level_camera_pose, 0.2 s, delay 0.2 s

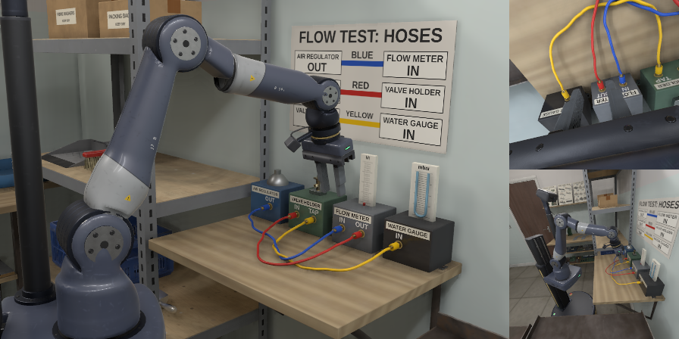R 179 306 1205, 19 97 17, -68 0 73, 34. Base. Camera 1345, 0 21 98, 100 -1 0
R545576551519597517432500573034 B500500500

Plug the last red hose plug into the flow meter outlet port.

done
